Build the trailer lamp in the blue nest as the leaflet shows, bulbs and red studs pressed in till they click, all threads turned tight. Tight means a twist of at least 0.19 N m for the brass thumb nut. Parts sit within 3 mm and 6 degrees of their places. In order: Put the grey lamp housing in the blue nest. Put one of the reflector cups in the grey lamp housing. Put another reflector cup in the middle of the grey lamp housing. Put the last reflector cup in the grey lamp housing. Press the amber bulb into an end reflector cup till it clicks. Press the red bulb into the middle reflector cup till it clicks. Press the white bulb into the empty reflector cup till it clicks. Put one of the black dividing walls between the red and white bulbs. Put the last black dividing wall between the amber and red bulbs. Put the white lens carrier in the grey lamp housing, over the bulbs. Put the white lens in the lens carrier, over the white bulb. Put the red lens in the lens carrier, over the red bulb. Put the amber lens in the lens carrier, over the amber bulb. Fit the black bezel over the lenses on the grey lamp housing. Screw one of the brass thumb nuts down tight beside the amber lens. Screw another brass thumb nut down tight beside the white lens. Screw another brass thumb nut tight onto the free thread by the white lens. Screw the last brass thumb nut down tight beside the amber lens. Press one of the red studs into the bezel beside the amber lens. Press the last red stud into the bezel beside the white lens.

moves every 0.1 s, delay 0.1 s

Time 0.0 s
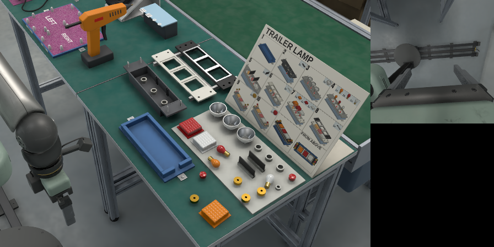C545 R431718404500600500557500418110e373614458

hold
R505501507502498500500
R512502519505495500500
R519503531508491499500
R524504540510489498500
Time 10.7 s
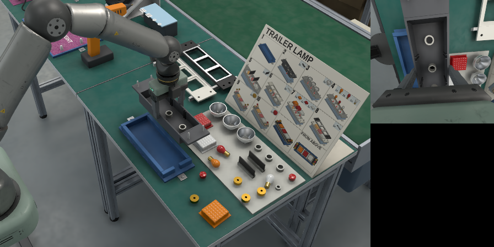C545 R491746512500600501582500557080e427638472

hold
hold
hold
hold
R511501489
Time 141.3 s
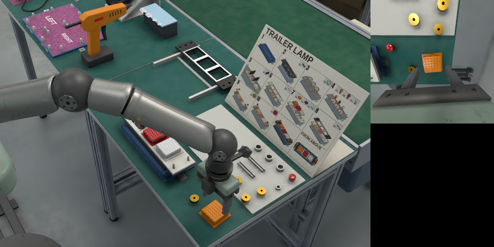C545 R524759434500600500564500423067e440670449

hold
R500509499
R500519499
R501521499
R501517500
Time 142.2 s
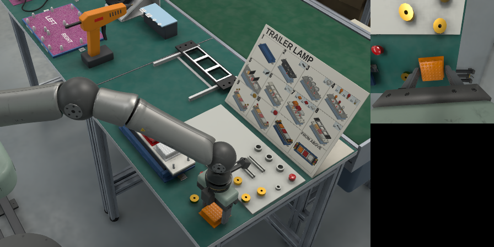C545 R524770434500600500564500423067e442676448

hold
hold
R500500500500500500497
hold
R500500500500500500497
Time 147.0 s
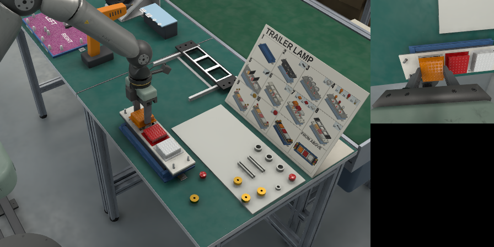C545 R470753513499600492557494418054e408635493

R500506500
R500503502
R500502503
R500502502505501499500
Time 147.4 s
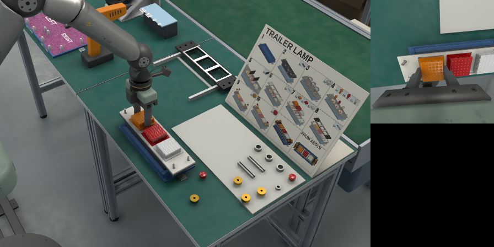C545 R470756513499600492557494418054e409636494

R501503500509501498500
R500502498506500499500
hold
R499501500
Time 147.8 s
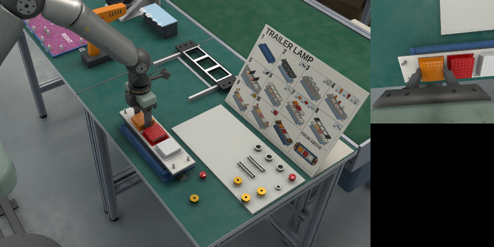C545 R470757513500600500556500417054e410635490

hold
R500501500
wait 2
R500501500500500500509
hold
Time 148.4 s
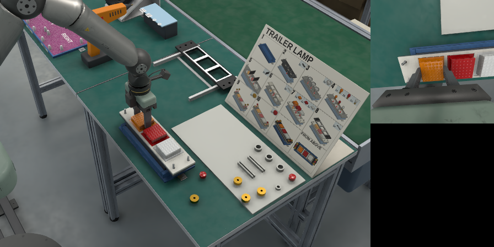C545 R470757513500600500556500417054e410635490

hold
hold
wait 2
R500489500
R502479503501500499500
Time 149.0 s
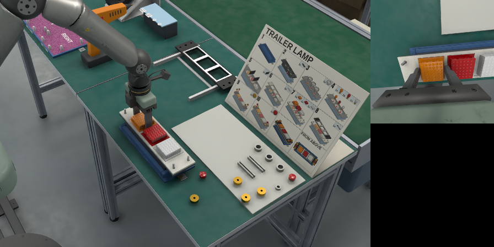C545 R470757513500600500556500417063e410635490

R510478516503500496500
R519484531504500494500
R524490541505500492500
R527494544506500491540
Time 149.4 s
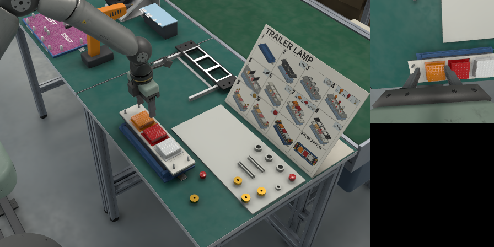C545 R475749520506600504556500417063e407633490

R528496545507500491540
R528497545507501491540
R528498546507501490512
R528498546506500490500
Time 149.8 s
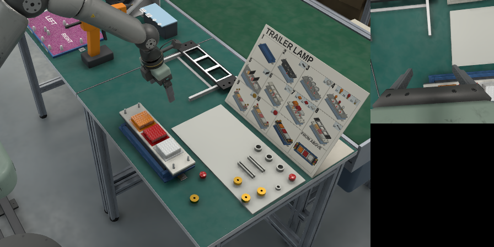C545 R487747540519597513556500417103e410639497

R528499545506500490500
R528500545507500490500
R528500545507500490500
R527500545507501490500
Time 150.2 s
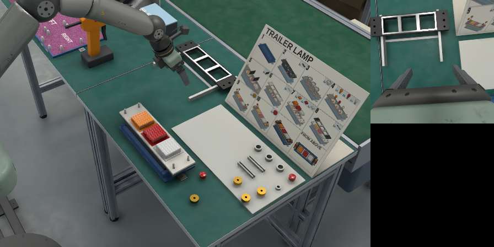C545 R500746560533592521556499417105e414648506

R527501545507501490500
R528502545507500490500
R528503545507500490500
R527504544507500491500
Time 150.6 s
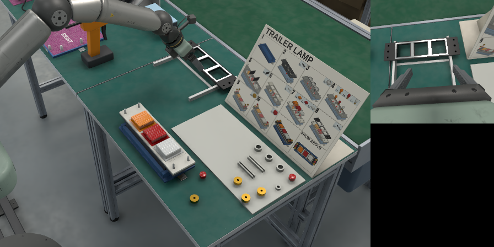C545 R513746580546583530555499416105e417661515

R524506539506500492500
R521507532505500492500
R514507521504500494500
R508507511
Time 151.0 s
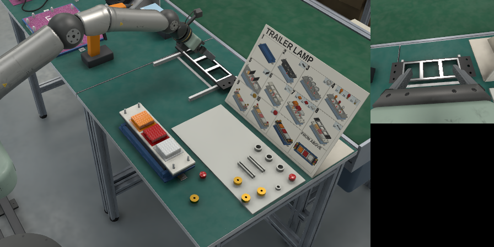C545 R523749598556574537555500416105e421681523

R504504504
hold
hold
R500500500
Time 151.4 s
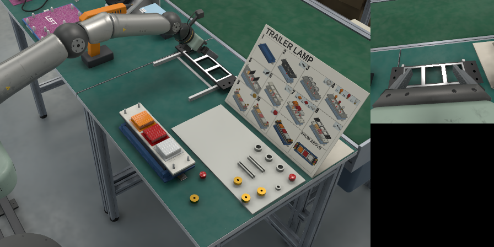C545 R525751600558572538555500416105e422688524

hold
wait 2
R500514499
R499527498
R499529499500499500500
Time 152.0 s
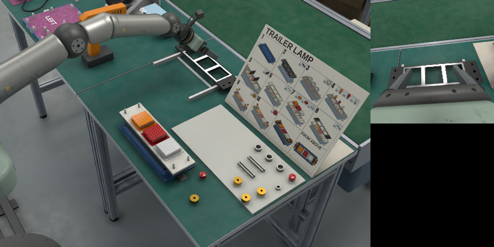C545 R525755600558572538555500416105e422691524

R500522500
R501518499
R500515499
R500508500
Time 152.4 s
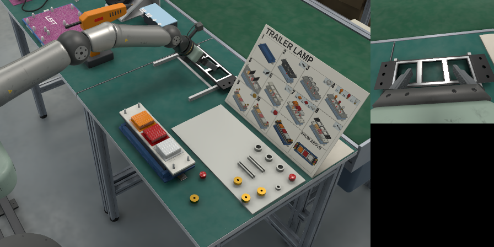C545 R525764600558572538556500417105e423695524

hold
hold
R500499500500500500493
hold
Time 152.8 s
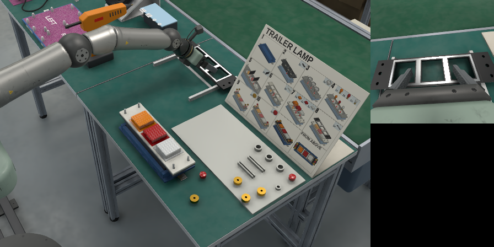C545 R525766600558572539556500417105e423697524

R500500500500500500493
hold
R500500500500500500493
hold
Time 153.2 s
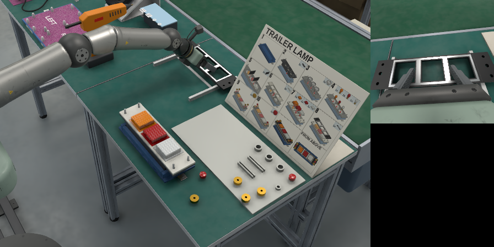C545 R525766600558572539556500417093e423697524

hold
hold
R500493500500500500493
R498486498500500500504
R488484491
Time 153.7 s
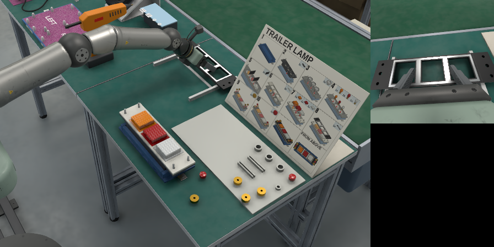C545 R525764600558572539556500417091e423693524

R478486482500501500500
R470489476
R463494471
R460499468
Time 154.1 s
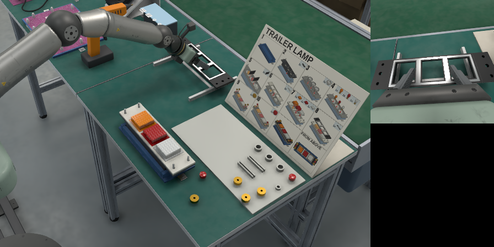C545 R514759592558572538555500416091e415668522

R459501467499501500500
R459504468
R460505467500501501500
R461508468500501501500
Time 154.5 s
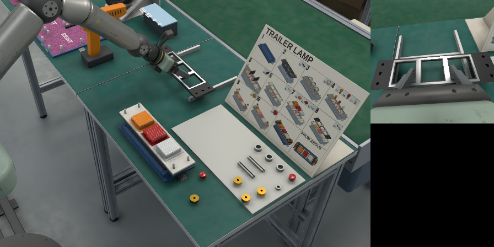C545 R498759579559572538554499416091e408655520

R461510468
R465513472500501500500
R473517478
R483519487
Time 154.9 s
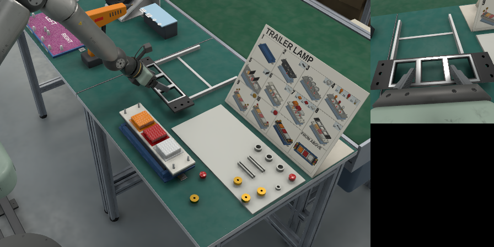C545 R481763566559572537553500415091e402646517

R493517495
R499512499
hold
R500501500
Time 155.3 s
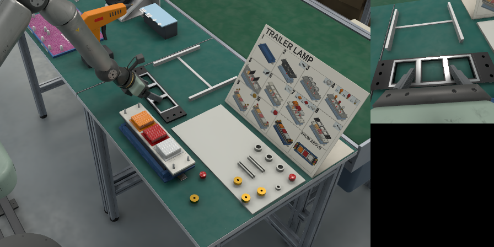C545 R477770562559572537553500415091e403649518

hold
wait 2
R500501500500500500511
hold
hold
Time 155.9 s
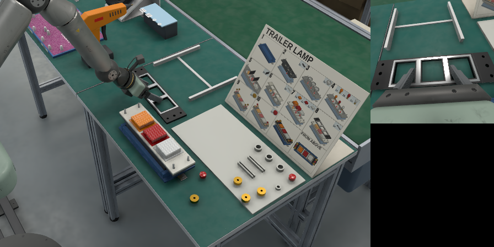C545 R476770562559572537553500415091e403649519

hold
hold
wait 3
R500489500
R500479500500501501500
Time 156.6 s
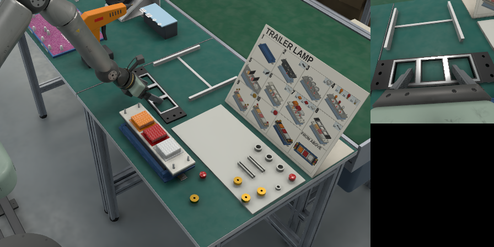C545 R476770562559572537553500415102e403649519

R500478500502506506500
R501482501504511511500
R501485500505515515500
R500489500506517517492
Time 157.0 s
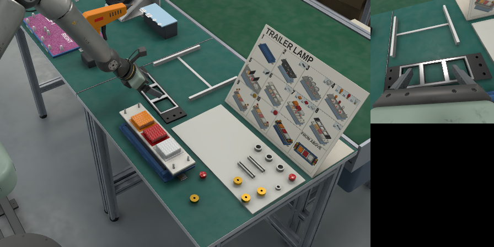C545 R477761562555577533542509410102e400641513

R500492500506519517500
R501494500504520517500
R500494501503521516500
R500495500503521516500
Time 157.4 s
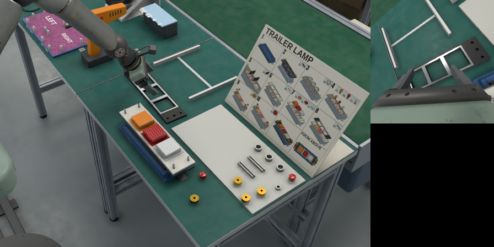C545 R477757562543586527514523404094e399641513

R499496500503521515500
R500496500501522515500
R500496500500523514500
R500498499500523513500
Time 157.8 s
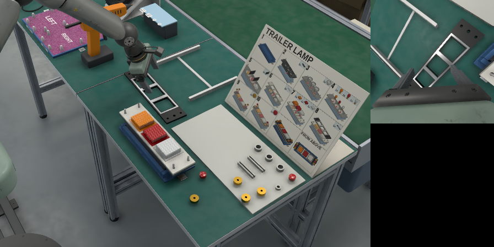C545 R477755562527595517470525408094e396645521

R500498500499523513500
R500499500498523513500
R500500500497522511500
R500501499496521510500
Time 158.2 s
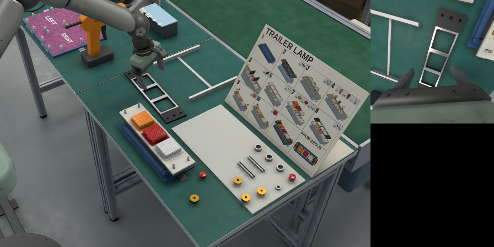C545 R476754562512599508435514425094e398652526

R499502500496519509500
R500504500497515507500
R500505500498509504500
R500505499499505502500
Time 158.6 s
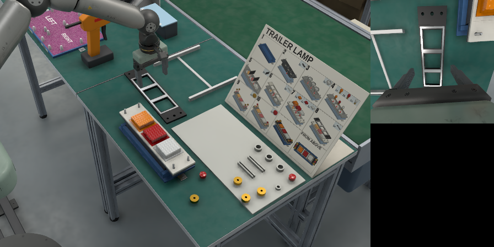C545 R476755562501600501417501444094e401658528

R500503500
R501501500500501500500
hold
hold
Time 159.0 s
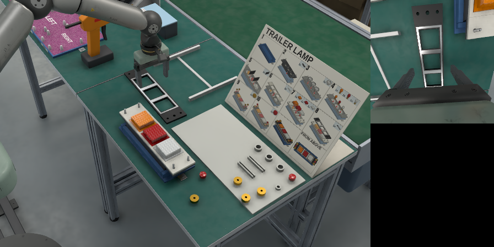C545 R476756562500600500415500447094e401659529

hold
R500514500
R501528500500501500500
R501529500
